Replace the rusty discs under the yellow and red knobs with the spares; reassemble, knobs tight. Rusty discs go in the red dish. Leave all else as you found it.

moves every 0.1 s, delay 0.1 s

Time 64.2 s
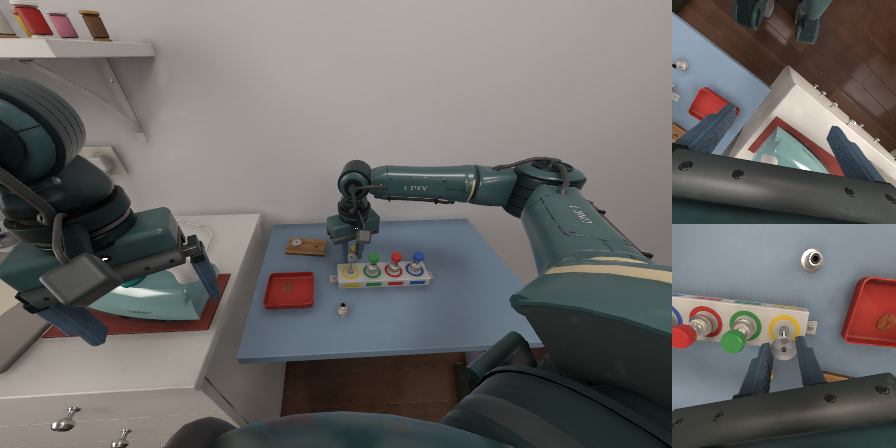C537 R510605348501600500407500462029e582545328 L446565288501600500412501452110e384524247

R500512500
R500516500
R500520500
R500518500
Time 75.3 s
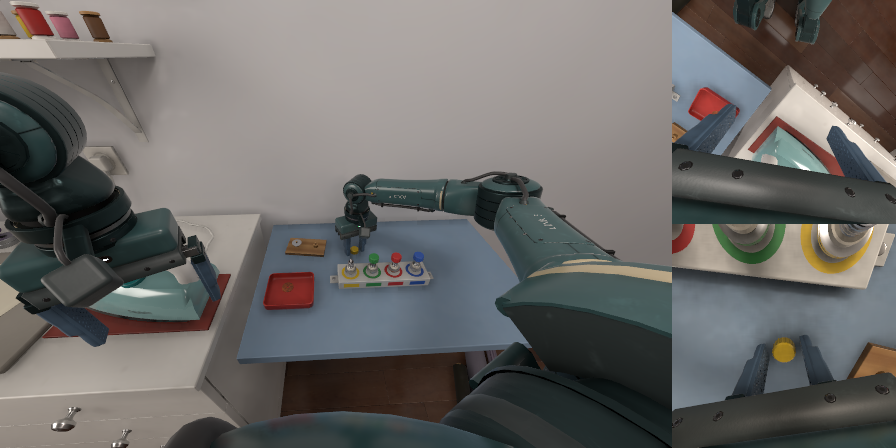C537 R515624374501600499407500462034e573552331 L446565288501600500412501452110e384524247

hold
hold
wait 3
R500494500
R500486500
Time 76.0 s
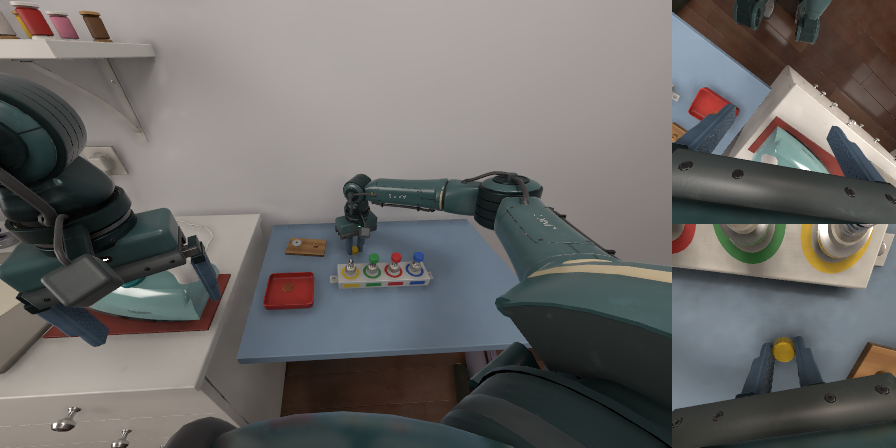C537 R515624374501600499407500462025e573552331 L446565288501600500412501452110e384524247

R500476500
R500471498
R498467491
R496468481
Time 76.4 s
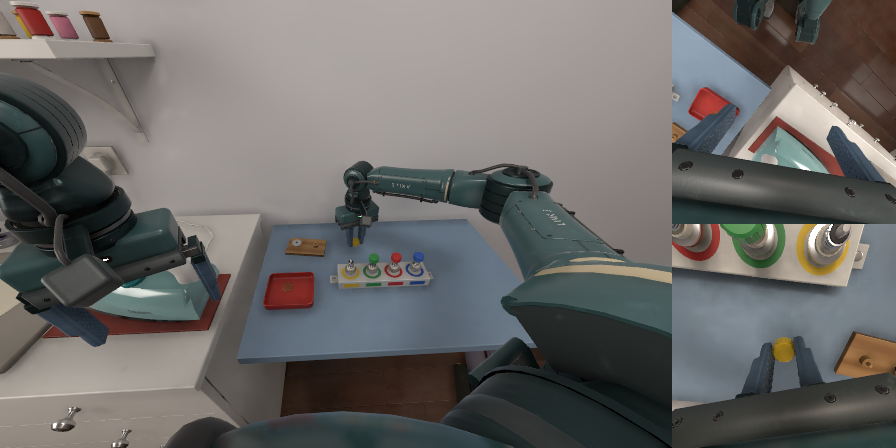C537 R515614373501600499407500462025e575549331 L446565288501600500412501452110e384524247

R494471470
R493475463
R493480460e511489496
R494485461
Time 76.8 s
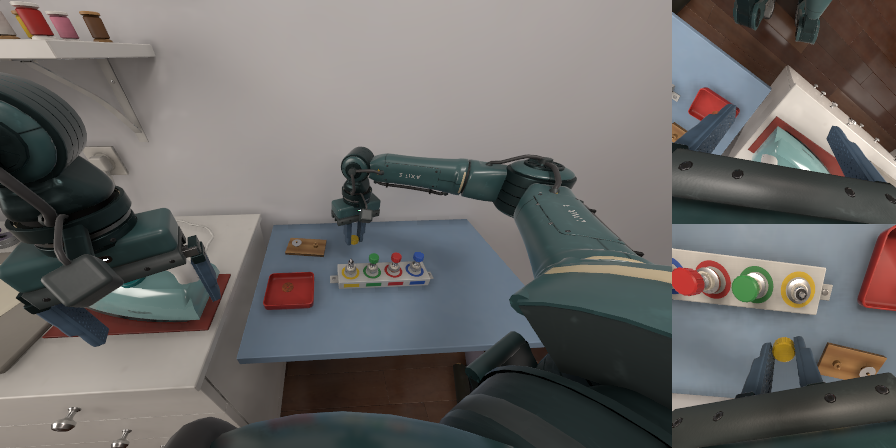C537 R512602360501600500407501462025e579545329 L446565288501600500412501452110e384524247

R495494467
R496502477
R497509488
R499512496
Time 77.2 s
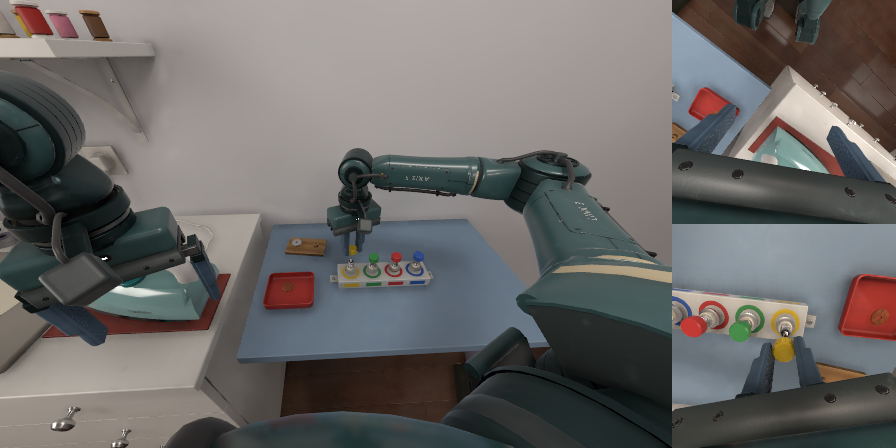C537 R510600348501600499407501462025e582542328 L446564288501600500412501452110e384524247

R500508499
hold
R500500500
hold
R500501500
R500502500
